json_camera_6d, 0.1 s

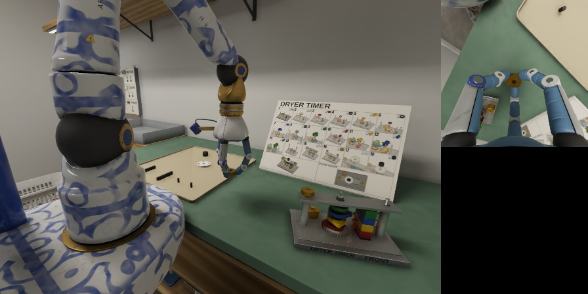R 25 62 546, -1 95 30, 43 -27 86, 22, tips 0 -18 147, 15 8 146, -18 11 147. Base. Camera 320, 0 -96 -29
{"arm": {"position": [0.025, 0.062, 0.546], "rotation": [-0.901, -0.141, 0.410, 0.433, -0.268, 0.860], "gripper": 0.022, "thumb": [0.000, -0.018, 0.147], "index": [0.015, 0.008, 0.146], "middle": [-0.018, 0.011, 0.147]}, "base": [0.000, 0.000, 0.000]}

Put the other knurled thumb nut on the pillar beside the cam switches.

{"arm": {"position": [0.072, 0.061, 0.523], "rotation": [-0.977, -0.059, 0.203, 0.211, -0.287, 0.934], "gripper": 0.006, "thumb": [0.000, -0.012, 0.144], "index": [0.009, 0.006, 0.144], "middle": [-0.010, 0.005, 0.143]}, "base": [0.000, 0.000, 0.000]}
